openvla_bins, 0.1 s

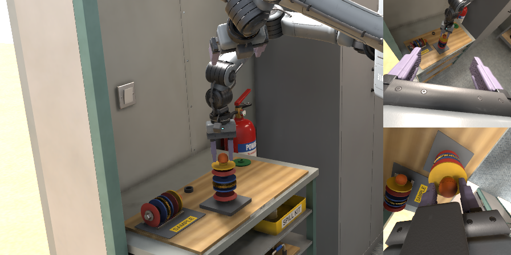R 103 98 1800, 7 95 30, 100 -8 1, 44. L 102 -171 1251, -4 27 96, 98 -19 9, 94. Base. Camera 835, -7 -95 -30

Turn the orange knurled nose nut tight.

128 128 128 128 127 128 101 128 128 128 128 128 128 255 128 128 128
